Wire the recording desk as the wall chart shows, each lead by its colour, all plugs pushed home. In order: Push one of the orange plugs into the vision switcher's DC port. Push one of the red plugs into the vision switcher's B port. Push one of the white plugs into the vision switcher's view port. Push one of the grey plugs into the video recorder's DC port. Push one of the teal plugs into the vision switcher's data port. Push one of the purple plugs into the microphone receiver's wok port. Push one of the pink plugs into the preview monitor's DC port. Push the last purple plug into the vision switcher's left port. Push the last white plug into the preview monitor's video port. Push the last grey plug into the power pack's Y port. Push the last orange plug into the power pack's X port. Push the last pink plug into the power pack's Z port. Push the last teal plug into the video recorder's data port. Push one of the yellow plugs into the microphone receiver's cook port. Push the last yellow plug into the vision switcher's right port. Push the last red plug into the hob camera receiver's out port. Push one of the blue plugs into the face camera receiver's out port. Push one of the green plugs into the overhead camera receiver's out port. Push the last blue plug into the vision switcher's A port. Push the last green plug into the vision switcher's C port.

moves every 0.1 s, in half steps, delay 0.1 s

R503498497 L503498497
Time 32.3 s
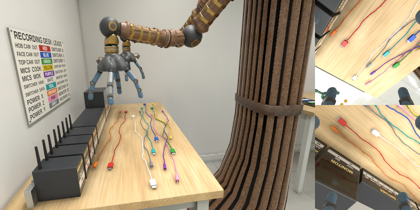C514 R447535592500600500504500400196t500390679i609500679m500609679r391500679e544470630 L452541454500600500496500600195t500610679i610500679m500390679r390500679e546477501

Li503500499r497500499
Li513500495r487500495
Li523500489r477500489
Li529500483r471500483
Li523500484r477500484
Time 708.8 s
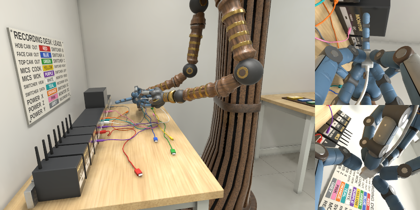C514 R465568552493493401487401508033t500474662i643500660m500526662r356500659e561527602 L471568551413513547458431441019t500519679i518501677m501479680r480500680e594519444

R509504564504502500500 L502506498486502505500
R512502579510508497500 L502512498478504509500
R519500591520516497500 L502516498473508513500
R521496591528520495500 L504520498469508514500i496499498m499509496r508500496
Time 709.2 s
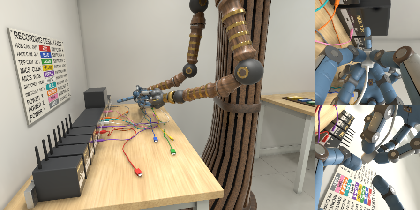C514 R466569565490497401486401505033t500474662i646500658m500526662r354500658e562527603 L471569551413514547460424448019t500519679i518501677m501480680r480500680e594519445

R516494581532520494500e567502524 L504520496467508514500t500495498r509500496
R510492572532518492500e555498523 L500520494467508514500m499510495
R501492562530516492500e541498518 L498520494467506516500
R493494556530516492500 L496520494467506516500
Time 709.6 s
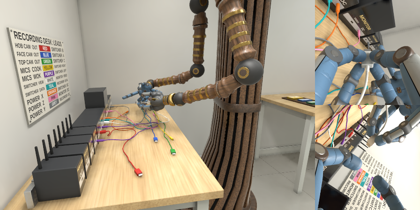C514 R469569583476520405480403484033t500474662i646500657m500526662r354500658e577528608 L471574550414516549467410471019t500519679i518502677m501480680r480500679e595519446

R487498549532514490500 L494520494465506514500i495498498
R482498545532516490500 L490518493465504514500
R482500543532516490500 L484516493467502516500
R484502543531516488500 L472514494469500516500
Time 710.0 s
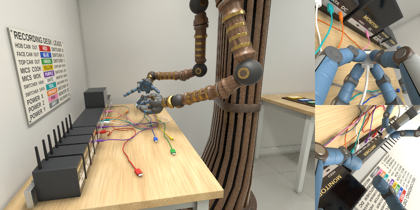C514 R466570595468543416471411465033t500474662i646500657m500526662r354500658e581527610 L469578549414519547477403498019t500519679i518502677m501480679r480500679e596520449

R484504543531518488500 L454512492469494514500
R484504543532518490500 L436506493474484509500i497498498m499508496r508500496
R486506543532518490500 L422502496484472503500t500496498i498498499m499507497r507500497e477520585
R490508545532520490500 L416502503494466498500
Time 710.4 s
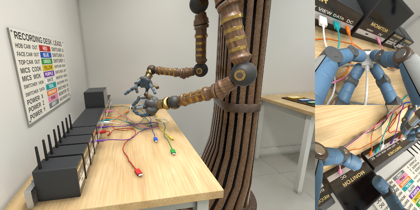C514 R461572607462567436457426449033t500474662i646500657m500526662r354500658e583527610 L456581547409520536487403520019t500519679i518502677m501480679r480500679e593524465

R494508544532520492500 L418506510500464492500i497498498r508500496
R500508542532520492500 L427514520501464486500t500495497i496499498m499509496r509500496
R506510542532520492500 L436522538497466480500t500494497m499510495r509500495
R512512541532520494500 L447526553489472479500i495499498
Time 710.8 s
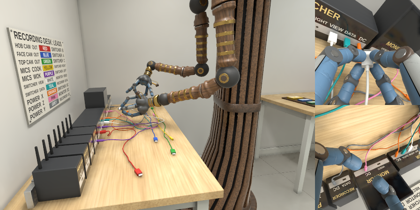C514 R460575618460582459444442441033t500474662i646500657m500526662r354500658e586527611 L439584550404526511476404516019t500518679i518502677m501480680r480500679e576528480

R516510543532520494500 L458526566477482479500
R522510541532520496500 L468522572469492482500
R526508541532520498500 L478514567465500486500t500496498i498498499m498507497r506500498
R528506537530516498500 L485508561465504490500
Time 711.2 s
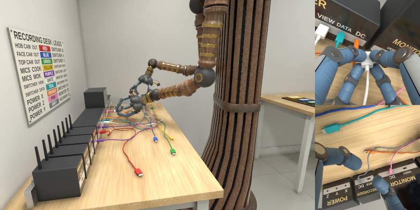C514 R463577628459589482434457439033t500474662i646500657m500526662r354500658e592526613 L430589562407537495463411527019t500518679i518502678m501480679r481500679e557527490

R521502527522512501500 L489502557466508494500i497498498r507500497
R515498515514508501500 L489498551464510496500
L488496547464510496500m499508496r508500496
R502498498502500500500 L484500537470508496500t500495497i496499498m499509496r509500496
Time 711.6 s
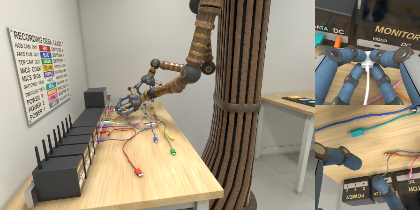C514 R467578635458591501428467439033t500474662i646500657m500526662r354500658e599524615 L427591575408538489462423552019t500518679i518501677m501480680r480500680e543523501

L473512523480506497500m499510495
L470520510490504499500
L474520499496502498500t500495498i497499499m499508496r508500496
L486512497t500496498i498498499m499507497r507500497
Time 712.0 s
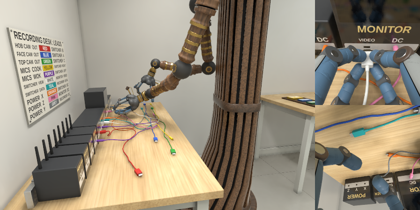C514 R467578635458591502428468439033t500474662i646500657m500526662r354500658e599524615 L421593580408537486464434566019t500519679i518502677m501480679r481500679e533518511

L496504496
hold
hold
hold
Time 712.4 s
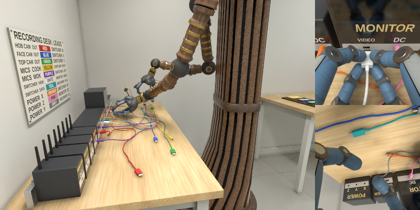C514 R467578635458591502428468439033t500474662i646500657m500526662r354500658e599524615 L419595580408538487463435566019t500519679i518501677m501480680r480500680e531517512

hold
hold
L500496498
hold
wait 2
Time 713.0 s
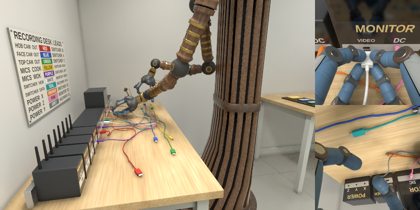C514 R467578635458591502428468439033t500474662i646500657m500526662r354500658e599524615 L419595580408538487463435566019t500519679i518501677m501480680r480500680e531517512

L496502496
L490508493500502502500
L486508493498502504500i498499499m500506497r506500497
L488508493
L494504496
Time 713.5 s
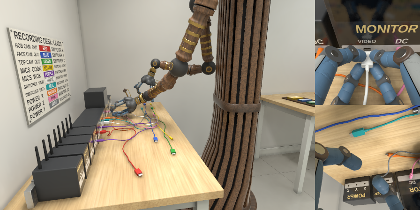C514 R467578635458591502428468439033t500474662i646500657m500526662r354500658e599524615 L417597579408536487465435567019t500519679i518501677m501480680r480500680e529516514

hold
hold
L502498496
hold
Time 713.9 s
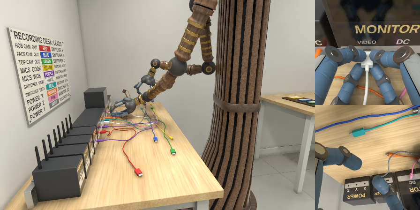C514 R467578635458591502428468439033t500474662i646500657m500526662r354500658e599524615 L416597579408536487465435567019t500519679i518502678m501480680r481500679e528515515

hold
hold
hold
L500500498
L496502498
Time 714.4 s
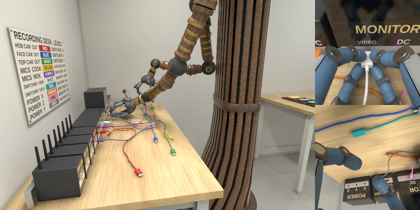C514 R467578635458591502428468439033t500474662i646500657m500526662r354500658e599524615 L415598579408536487465435567019t500519679i518502678m501480680r481500679e528515515

L496504498502500500500
L496506496
L496502496502500498500
L496500496500500494500
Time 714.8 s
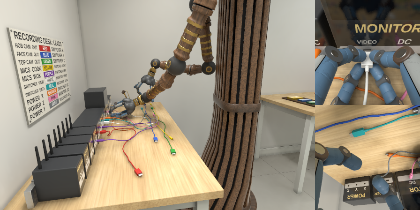C514 R467578635458591502428468439033t500474662i646500657m500526662r354500658e599524615 L414599579408537487465434566019t500518678i518502677m501480680r481499679e527514516

Lt500497499m499507497
L498500496502500498500r507501497
Lt500496498i497498499m499508496
Lr508501496
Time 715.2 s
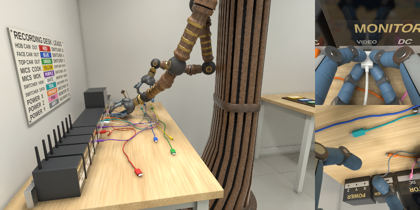C514 R467578635458591502428468439033t500474662i646500657m500526662r354500658e599524615 L414599579409539488463435566019t500518679i518502677m501479680r480499680e527514515

hold
Lt500495498i495499498m499511495r510501495
Lt500490495i488499493m499518490r517501490
Lt500484491i480499488m499526484r526501484
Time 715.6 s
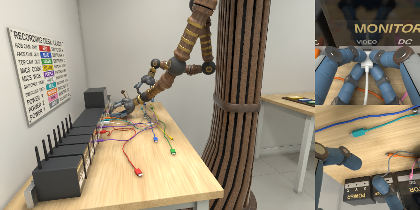C514 R467578635458591502428468439033t500474662i646500657m500526662r354500658e599524615 L414599579409539488463435566019t500518678i517501677m500480680r481499679e527514515

Li479498488m500527484
hold
L500502498t500484491
L500502498500500498500
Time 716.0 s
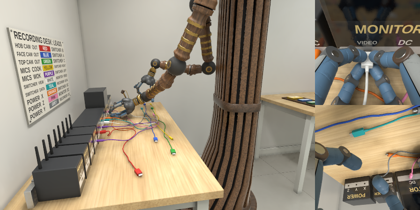C514 R467578635458591502428468439033t500474662i646500657m500526662r354500658e599524615 L414599579409538487463434566016t500517678i517502677m501481679r482499679e527514515

hold
hold
L500504498506500500500
L500504498512500499500
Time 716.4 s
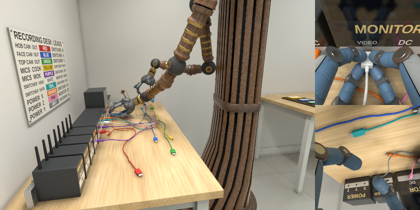C514 R467578635458591502428468439033t500474662i646500657m500526662r354500658e599524615 L414599579409538487463434566016t500517678i517502677m501481679r482499679e527514516

L496504496
L494504496
L490506497
L488506497
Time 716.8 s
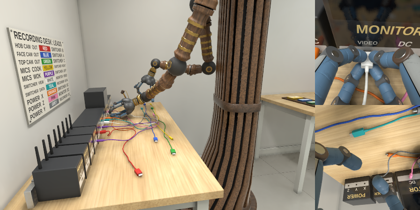C514 R467578635458591502428468439033t500474662i646500657m500526662r354500658e599524615 L414599579408538489464431563016t500517678i517502677m501481679r482498679e527515514

L486506497
L482506495
L482506495
L482504495
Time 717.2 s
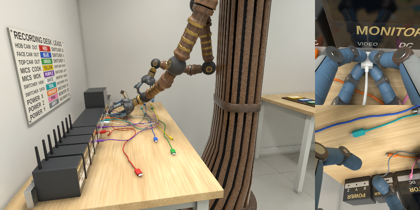C514 R467578635458591502428468439033t500474662i646500657m500526662r354500658e599524615 L412599578408538489464431563016t500517678i517502677m500481679r482498679e526513516

L488504497
hold
hold
L496502498502502498500t500488493i484498490m500522487r521502488
